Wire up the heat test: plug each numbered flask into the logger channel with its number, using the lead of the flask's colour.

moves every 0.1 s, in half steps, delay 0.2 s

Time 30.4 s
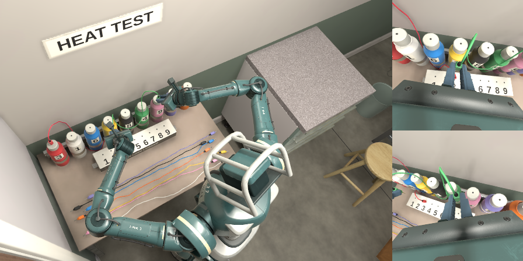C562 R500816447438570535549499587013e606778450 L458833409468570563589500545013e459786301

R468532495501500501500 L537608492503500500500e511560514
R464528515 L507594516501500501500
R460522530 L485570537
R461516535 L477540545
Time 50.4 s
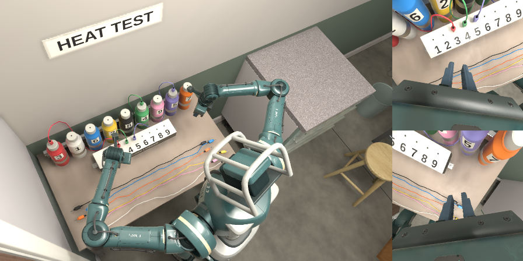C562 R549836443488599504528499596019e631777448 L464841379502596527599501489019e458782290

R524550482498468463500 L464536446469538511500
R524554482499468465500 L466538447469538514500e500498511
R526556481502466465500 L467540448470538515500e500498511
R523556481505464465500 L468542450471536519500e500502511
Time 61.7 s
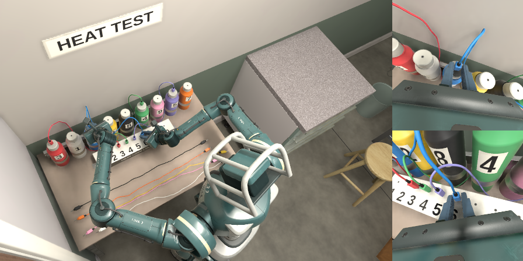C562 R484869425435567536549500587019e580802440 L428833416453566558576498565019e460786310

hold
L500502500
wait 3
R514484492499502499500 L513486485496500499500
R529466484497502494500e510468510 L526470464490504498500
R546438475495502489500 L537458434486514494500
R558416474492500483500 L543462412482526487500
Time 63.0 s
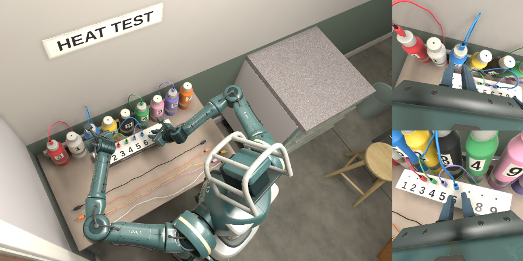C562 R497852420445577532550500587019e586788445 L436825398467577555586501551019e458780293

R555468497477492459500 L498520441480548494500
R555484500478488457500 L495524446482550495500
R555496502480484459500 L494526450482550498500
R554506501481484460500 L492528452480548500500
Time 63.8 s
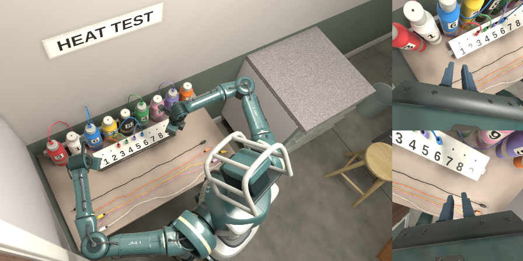C562 R521841418497600501534500594019e592776446 L436833373506592538599500483019e458782282

R554538507495468466500 L487542457474544511500e500494517
R551540507496464467500e480512494 L485544459473540515500e500498517
R549542505499462470500 L485546459470536521500
R549544505501462472500 L485548459468534525500
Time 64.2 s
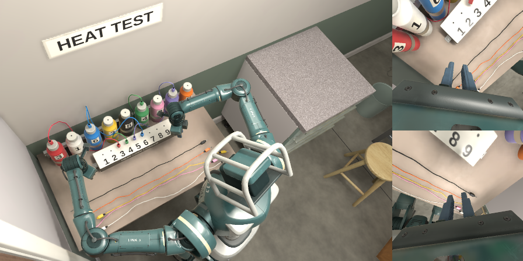C562 R533848419525597497513500599019e589780446 L433841364510598519587500451019e458783285

R549546505503462475500 L487550460468530528500
R549548505505460476500 L488550462468526531500
R551550504507458476500 L488554459468524533500
R551550507507460476500 L488554459470520535500
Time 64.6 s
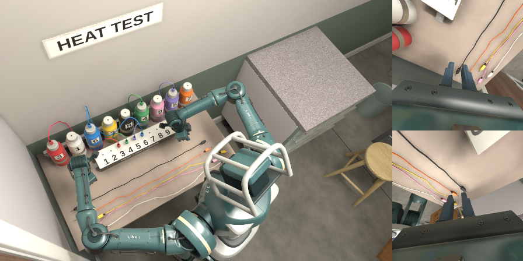C562 R543857421544590507485500599019e585783444 L430852355495600496572501431019e458784288

R547548505507466479500 L488556459471518536500
R542542504509472483500 L487554460471514539500
R535534502507478487500e485514493 L488550462474510536500e502518526
R527526502506486489500 L489544466480506531500e501516527
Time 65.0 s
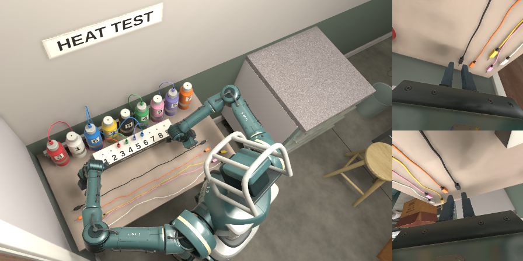C562 R554868422554580525457500590019e581789443 L428864346468592477560500420019e458786290

R514516503 L489534472484504524500
R504506501501498499500 L492524477488502517500
L496512487494500508500
L499504496
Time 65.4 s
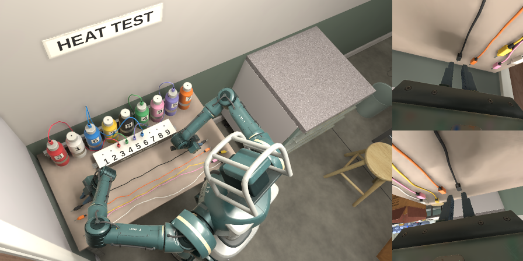C562 R560873422557574535447500585019e579792441 L425873339447577465555500417019e458790294

hold
hold
R513510510500498500500 L486510491
R525520520500496500500 L472522483500502500500
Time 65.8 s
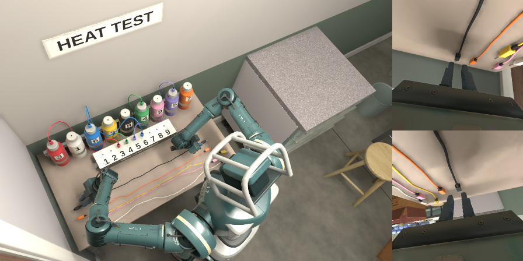C562 R560874422557574536447500585019e579792441 L425875337444574463555500416019e458791295

R529528525 L466528480
R525530520500496500500 L472530483
R517530514 L482530490
R508526506 L493526496
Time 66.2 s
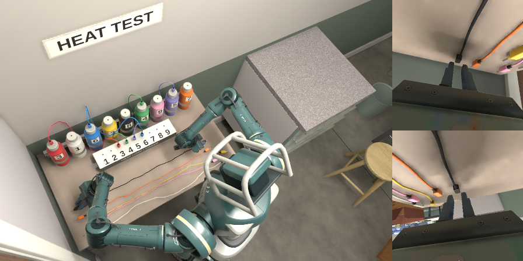C562 R565878426556574537445500584019e582793443 L419879334444574464554500416019e458793294

R501520501 L497520500
R500516500 L500514500
L500508500
hold
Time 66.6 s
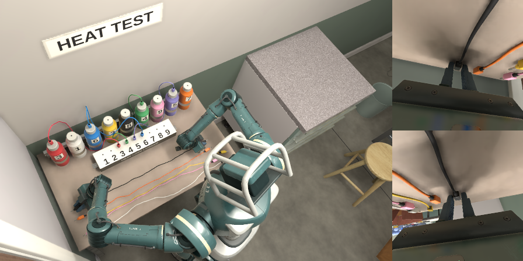C562 R566883428555574537444500583019e583796443 L418884333444574464554500416019e459796295

hold
R500504500500500500481 L500506500499500499481
hold
hold
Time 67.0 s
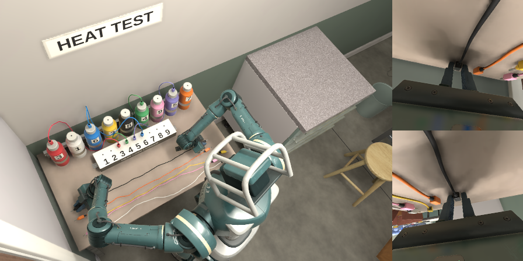C562 R566883427556574537444500583018e583796443 L418884333443574464554500416019e459796295

hold
hold
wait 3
R496484501497504506500 L504484504504496493500
R491460503493510513500 L507458510509488489500
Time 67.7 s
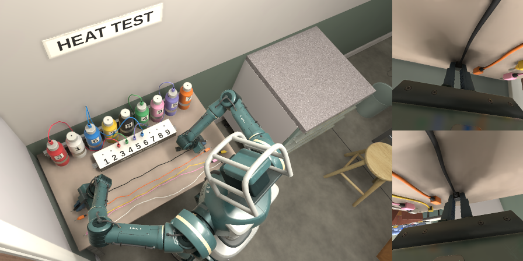C562 R566883427556574538444500583013e583796443 L418884333443574463554500416013e459797295

R484426507488518520500e552444525 L510422521514478483500
R481406512485526525500e567432527 L514402531517470478500
R478404521485528528500e580434523 L512398544523464475500
R480414528487528529500 L512410550524462476500
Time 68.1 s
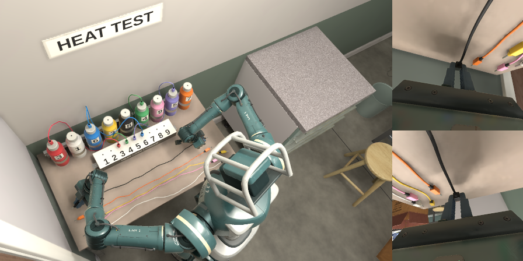C562 R564872428550582528452499588013e589790446 L419873336455582463564500423013e458792293

R478418535488530531500 L510416554524462479500
R480424539491530531500 L509422558526464481500
R479430542492530530500 L509428561529464484500
R478434543494530531500 L507432562530462485500e502478526
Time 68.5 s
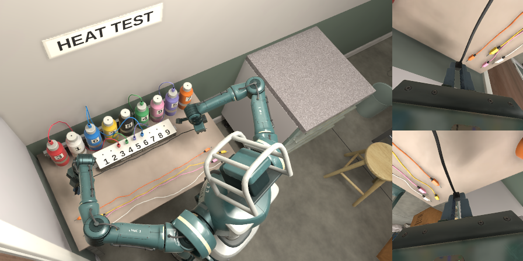C562 R559854435534593510473500596013e607779450 L421854347479593470582500443013e458784294

R477438545495528532500 L507434565530462488500e504474527
R475442546498528532500 L509438567531464489500
R474444548499528534500e545486492 L509440569533464491500
R472448546502528534500 L509444569533464494500
